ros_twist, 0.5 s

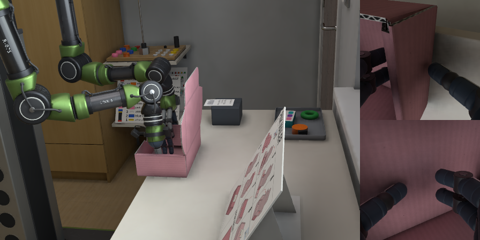R 459 -19 748, 10 41 -91, -2 91 41, 30, tips 0 -23 144, 12 25 147, -12 24 147. L 443 140 759, 14 -42 -90, 7 91 -41, 39, tips 0 17 144, 12 -40 146, -12 -37 147. Base. Camera 831 -1297 1390, -22 90 -36, 97 21 -8

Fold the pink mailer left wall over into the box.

right_twist: {linear: {x: 0.000, y: 0.000, z: 0.000}, angular: {x: 0.00, y: 0.00, z: 0.00}}
right_gripper: {position: 0.066}
right_thumb: {thumb_x: 0.000, thumb_y: 0.000, thumb_z: 0.000}
right_index: {index_x: 0.000, index_y: 0.000, index_z: 0.000}
right_middle: {middle_x: 0.000, middle_y: 0.000, middle_z: 0.000}
left_twist: {linear: {x: -0.001, y: 0.003, z: 0.006}, angular: {x: -0.29, y: 0.03, z: -0.04}}
left_gripper: {position: 0.014}
left_thumb: {thumb_x: 0.000, thumb_y: -0.016, thumb_z: -0.003}
left_index: {index_x: 0.000, index_y: 0.013, index_z: -0.001}
left_middle: {middle_x: 0.000, middle_y: 0.012, middle_z: 0.000}
cmd_vel: {linear: {x: 0.000, y: 0.000}, angular: {z: 0.000}}
